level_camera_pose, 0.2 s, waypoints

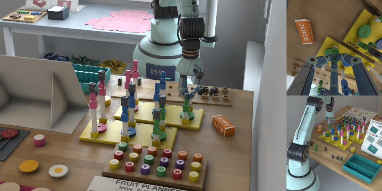R 170 726 1405, 1 100 -1, -98 1 22, 6, tips 0 -10 145, 10 6 145, -9 5 146. Base. Camera 862, 1 46 89, 100 -1 0
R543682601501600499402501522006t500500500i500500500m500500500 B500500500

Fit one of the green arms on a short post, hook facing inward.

R543683601501600499402501522000t500501499i499499499m501499499
